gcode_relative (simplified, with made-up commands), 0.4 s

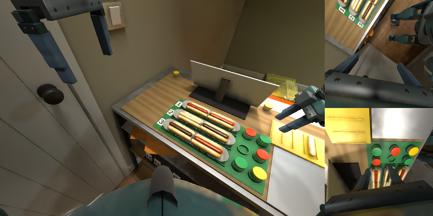R 383 -406 146, 11 29 -95, -93 38 0, 48. L 350 139 374, 0 -1 -100, -98 22 0, 110. Base. Head 0 44. Camera 111 0 477, 72 0 -70, 0 -100 0

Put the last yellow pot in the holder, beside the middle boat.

T1 G91 G1 X33.3 Y-22.4 Z77.3 A-4.1 B1.5 C12.5 S47.8
